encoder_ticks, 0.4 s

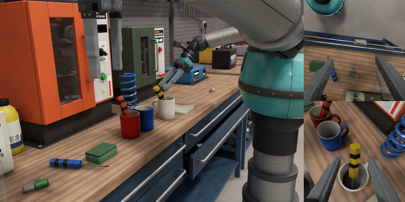R joints 96 99 -110 106 -61 41 -51, 392 -359 143, 55 45 -70, 64 -76 1, 52. L joints 124 67 -96 116 113 -106 52, 317 254 310, 1 0 -100, -1 100 0, 79. Torso joints 240. Camera 66 716 384, 32 -91 -26, -94 -33 -4
3145,3170,794,3254,1358,2518,1466,52,3454,2815,958,3372,3331,840,2644,79,240

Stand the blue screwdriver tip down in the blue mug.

3193,3265,917,3269,1354,2708,1496,56,3338,2692,922,3292,3224,981,2679,56,241
